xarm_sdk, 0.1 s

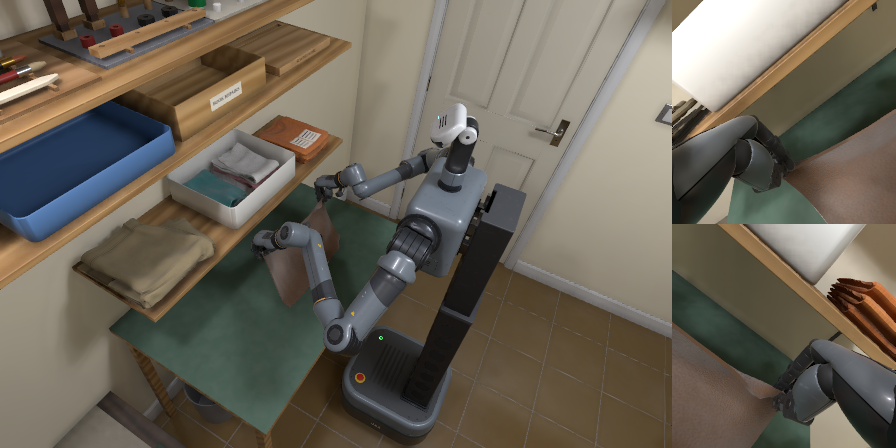R 533 -139 218, 13 -2 -99, 99 -6 13, 0, tips 16 33 123, 24 50 125, 6 49 126, -13 48 121. L 547 224 236, 12 -1 -99, -99 2 -12, 0, tips 13 -48 120, 24 -48 123, 6 -60 125, -13 -50 121. Base. Camera -58 998 1365, 29 -64 -71, -88 -47 7
right.set_servo_cartesian([533.3, -139.0, 218.1, 172.3, 0.4, 86.2])
right.set_gripper_position(1)
right.move_thumb(16.3, 32.9, 122.8)
right.move_index(23.7, 49.7, 124.7)
right.move_middle(5.6, 49.1, 125.7)
right.move_ring(-12.6, 47.5, 120.6)
left.set_servo_cartesian([547.4, 224.2, 236.2, -172.9, -0.5, -91.1])
left.set_gripper_position(0)
left.move_thumb(13.3, -47.9, 119.5)
left.move_index(23.6, -48.2, 123.1)
left.move_middle(5.6, -60.4, 124.7)
left.move_ring(-12.9, -50.2, 120.6)
base.move(0.0, 0.0, 0.0)

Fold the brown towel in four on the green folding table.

right.set_servo_cartesian([544.1, -139.7, 207.0, 170.2, 0.2, 85.7])
right.set_gripper_position(0)
right.move_thumb(21.1, 64.4, 108.7)
right.move_index(21.7, 28.7, 114.5)
right.move_middle(5.6, 37.2, 118.8)
right.move_ring(-12.7, 47.5, 120.6)
left.set_servo_cartesian([561.6, 223.7, 222.1, -170.4, -0.6, -91.2])
left.move_thumb(20.7, -69.1, 108.3)
left.move_index(22.1, -33.0, 115.1)
left.move_middle(5.6, -50.6, 119.9)
left.move_ring(-12.9, -50.1, 120.6)
